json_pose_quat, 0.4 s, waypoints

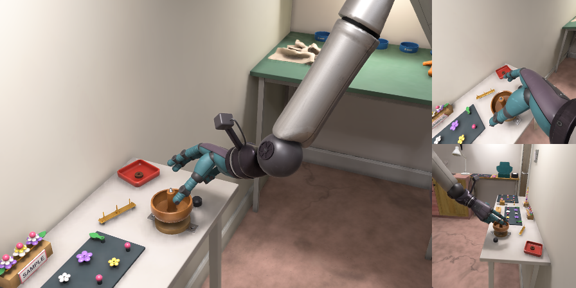R 647 -35 105, 77 16 -61, 21 -98 0, 96, tips 15 -13 123, 24 106 124, 6 106 125, -10 40 66, -22 39 59. Camera 507 717 640, 7 -86 -51, -100 -8 0
{"arm": {"position": [0.647, -0.035, 0.105], "rotation": [0.046, -0.894, -0.093, -0.437], "gripper": 0.096, "thumb": [0.015, -0.013, 0.123], "index": [0.024, 0.106, 0.124], "middle": [0.006, 0.106, 0.125], "ring": [-0.010, 0.040, 0.066], "little": [-0.022, 0.039, 0.059]}}

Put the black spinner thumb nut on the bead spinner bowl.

{"arm": {"position": [0.642, -0.046, 0.105], "rotation": [0.039, -0.916, -0.156, -0.368], "gripper": 0.070, "thumb": [0.015, 0.006, 0.125], "index": [0.024, 0.090, 0.125], "middle": [0.006, 0.090, 0.125], "ring": [-0.010, 0.040, 0.065], "little": [-0.021, 0.039, 0.059]}}
